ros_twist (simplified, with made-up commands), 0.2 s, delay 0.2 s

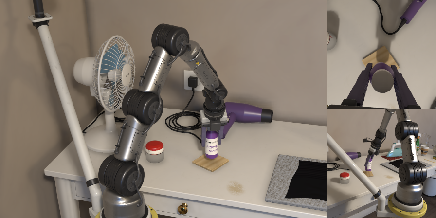R 424 206 84, 14 31 -94, 91 -40 0, 41. Camera -479 -1092 981, 44 78 -44, 86 -51 -5

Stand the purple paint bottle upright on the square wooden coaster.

twist: {linear: {x: 0.010, y: 0.032, z: -0.061}, angular: {x: 0.00, y: 0.00, z: 0.00}}
gripper: {position: 0.037}
